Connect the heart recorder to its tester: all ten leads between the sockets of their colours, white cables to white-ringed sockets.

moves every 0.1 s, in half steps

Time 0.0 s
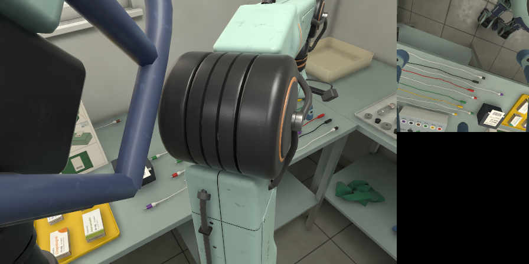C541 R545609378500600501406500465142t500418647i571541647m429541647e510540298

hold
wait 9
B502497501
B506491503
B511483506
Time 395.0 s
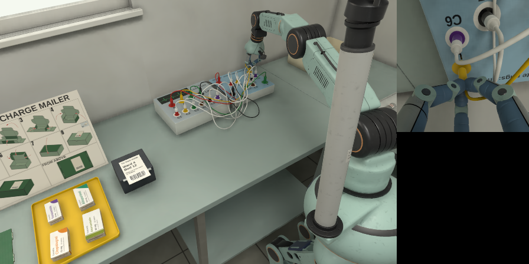C541 R558674576489597523402485516000t500496645i507506646m490503647e588604479

R502532504
R502538504
R500542504
R498540504
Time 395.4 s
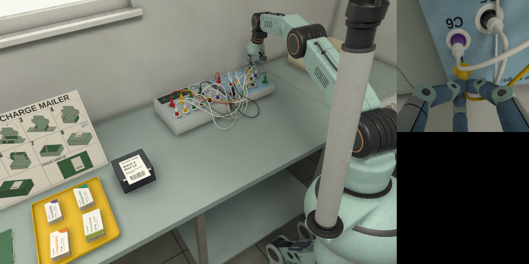C541 R559675576489597523402485516000t500497645i505507646m489501647e588604479

R498538504
hold
hold
R499528506t500509495i486487490m519494489
R499518506t500507497i488489493m516496492
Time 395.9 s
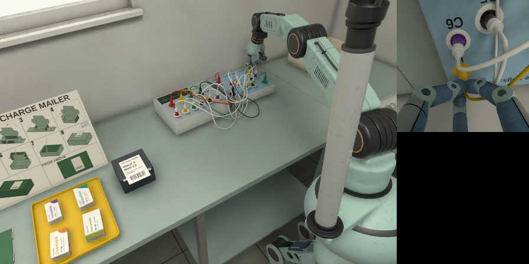C541 R559675576489597523402485516000t500497645i505507646m489501647e589604479

R498506504t500505497i491490494m514497493
R498498504t500504498i492491495m513498494
R498498504t500503498i493492495m511499495
R498498502i493493496m510500496
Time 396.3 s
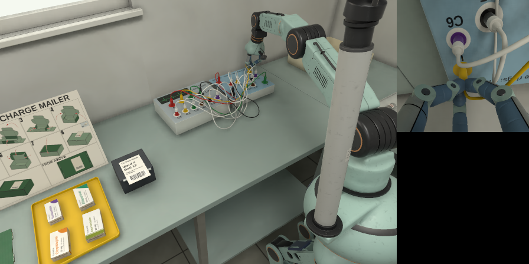C541 R559675576490597522402486516000t500496646i506506647m490500647e588604479

Rt500503498i494494496
Rt500503499m509501497
Rt500502499i495494497m508499497
R498496502t500499500i498497498m504501498
R498496504t500491500i505501499m498505499
Rt500487500i510505499m493508499
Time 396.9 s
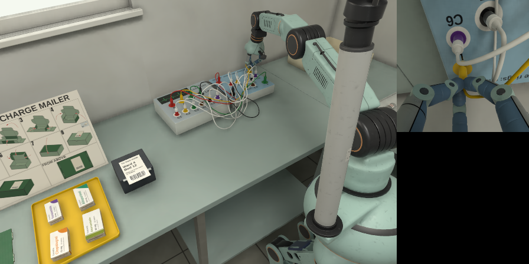C541 R558674576490597522402486516002t500492646i508505647m490500646e588605479

Rt500488500i510506499m492509500
Ri509506501m494507501
Ri507505501m498504501
Ri506504501m500501500
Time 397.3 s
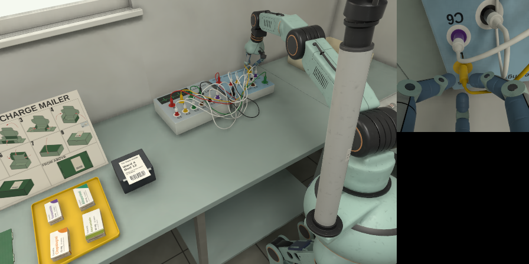C541 R558674577490597523402486516022t500481646i516509646m483509646e588605479

hold
hold
Ri502502501
R500496498i501502501
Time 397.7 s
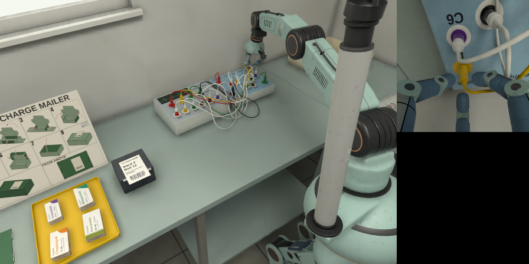C541 R558674577490597523402486516025t500480646i519511646m483510646e588605479

R500480498498506502500
R500462498495516507500i500501501
R503454494491530511500i499501500
R507454487485544515500i499501500
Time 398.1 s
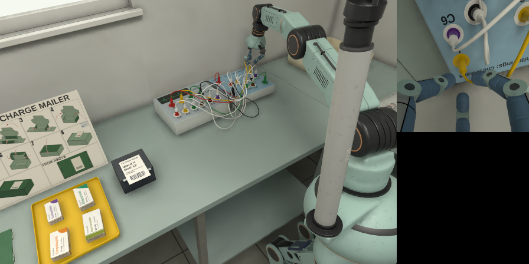C541 R559668576488597520406483528025t500480646i520510647m483510646e589605479

R510460479483552518500i498501500
R514476477481554518500i498500500
R516478477481554518500i498499500
R514482479481552516500
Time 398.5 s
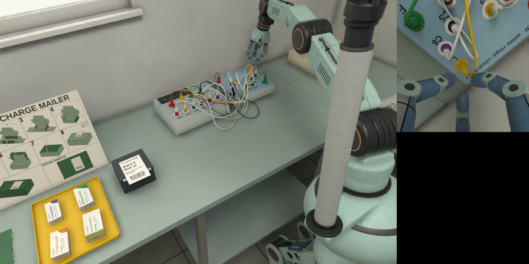C541 R562660571481597512431478569023t500480646i517511647m483510646e593600478

R512482477481552514500
R514482477479554514500
R514480477479554516500
R514482477479554514500
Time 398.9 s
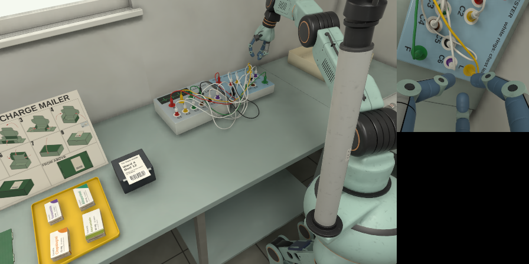C541 R564656566475597507462484591023t500480646i517511647m483510646e596594476

R514482477477554514500
R514482477477554514500i500499500
R514482477477552512500
R514482477477552510500
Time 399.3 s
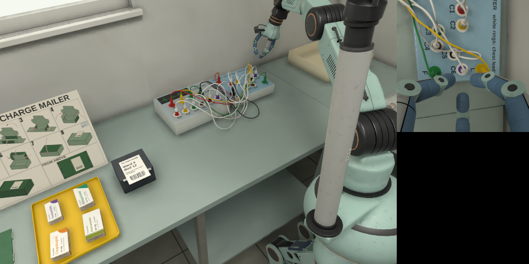C541 R567652561467594502502498600023t500480646i517510647m483509646e600587474

R514484477475554510500
R512482477475552512500
R514484477475552512500
R514484477475552510500
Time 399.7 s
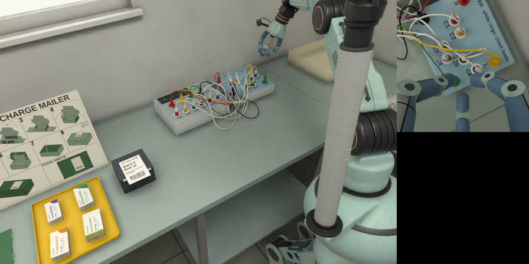C541 R570648556459591499540519590023t500480646i517510647m483509646e603581470

R514486477473552510500
R514488477473552510500
R516488477473550510500
R516488475471550511500
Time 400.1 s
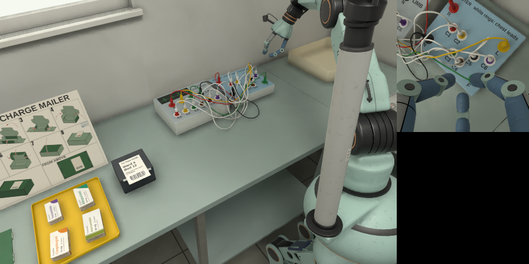C541 R573645550451587498571541557023t500480646i517510647m483509646e606575466

R516488477471550511500
R514490479473548510500
R509494487482530506500
hold
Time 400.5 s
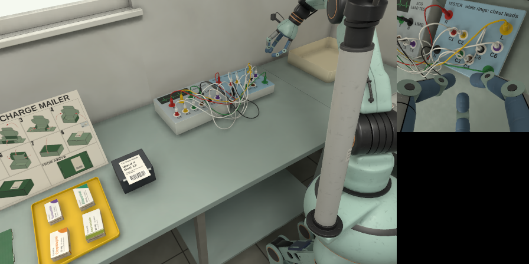C541 R576643547445584499580553529023t500480646i517510647m483509646e609570463

hold
hold
R507496487486520505500
R514494479475542510500
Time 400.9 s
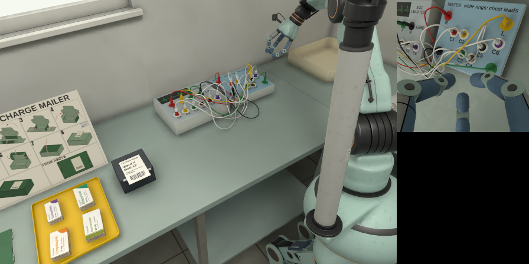C541 R576643545443582499581556516023t500480646i517510647m483509646e609570462

R518492474469550511500
R516494475469548511500
R516496477467548511500
R516496477467548511500
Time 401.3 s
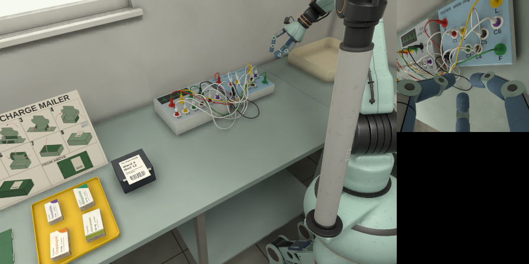C541 R580641540437577501574561472023t500480646i517510647m483509646e612565458

R518498474467548513500
R518498474467546513500
R516500477467544511500
R516500477467542511500
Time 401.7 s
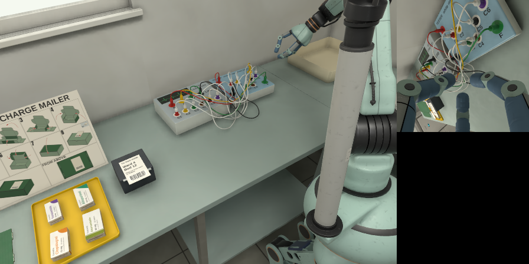C541 R583641535432573505555556438023t500480646i517510647m483509646e614561453

R514502479471536511500
R514502481475534510500
R516504480471538513500
R518504478467542515500
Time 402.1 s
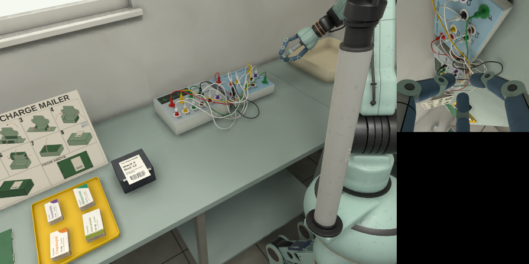C541 R587642530427567511525541412023t500480646i517510647m483509646e616558449

R518506478465542515500
R518508478463542517500
R520508480463544517500
R520508480463544517500
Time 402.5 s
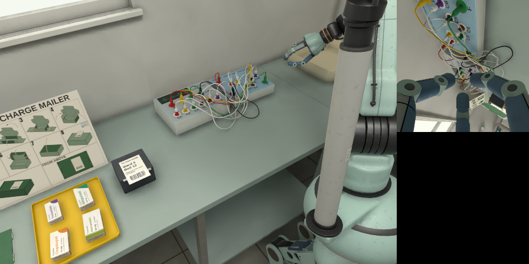C541 R591643526423562518490516402023t500480646i517510647m483509646e618556446

R521510482463542517500
R521512484464540519500
R523516486464540521500
R525518488464542521500
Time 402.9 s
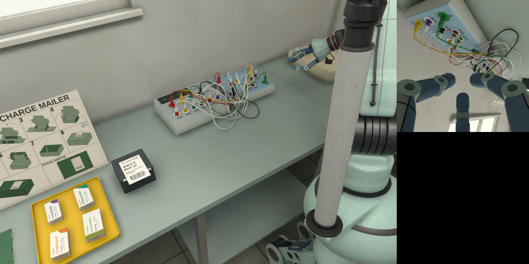C541 R596645523421557525463489408023t500480646i517510647m483509646e620555445

R525520492464540521500
R524522496464538521500
R522522500472532519500
R516518501479522514500
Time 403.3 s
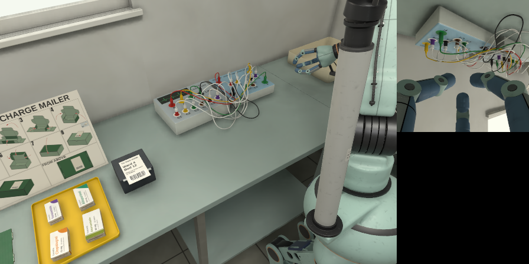C541 R601650522421551534443458430023t500480646i517510647m483509646e623556446

R508510499489512507500
hold
R500500500
hold
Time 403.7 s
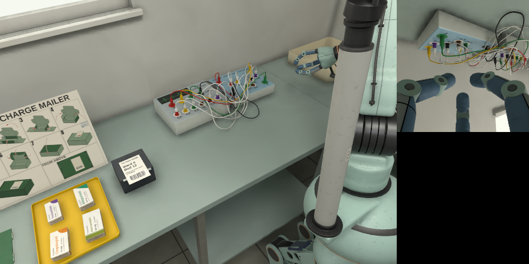C541 R602651522421551535441455433023t500480646i517510647m483509646e624557446

hold
hold
hold
hold
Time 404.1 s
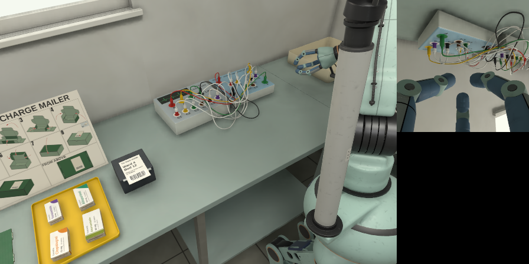C541 R602651522421551535441455433023t500480646i517510647m483509646e624557447

hold
hold
hold
hold
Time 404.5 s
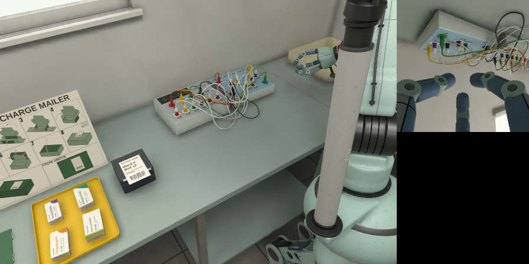C541 R602651522421551535441455433023t500480646i517510647m483509646e624557447

done
